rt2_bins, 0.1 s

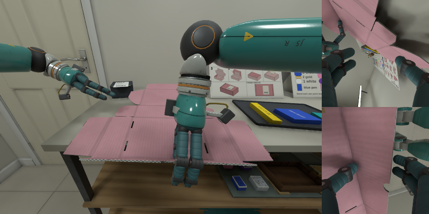R 369 -39 841, -25 14 -96, -97 2 26, 60, tips 0 -39 146, 12 38 146, -12 38 147. L 582 185 925, -4 -88 -46, 93 14 -33, 69, tips 0 44 146, 12 -43 147, -12 -43 147. Base. Head 0 25. Camera 200 0 1052, 91 0 -42, 0 -100 0

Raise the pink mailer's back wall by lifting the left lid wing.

0 128 128 127 128 128 128 134 128 128 127 128 128 128 128 128 128 141 130 125 116 149 153 116 128 128 128 128 128 128 128 128 128 128 128 128 128 128
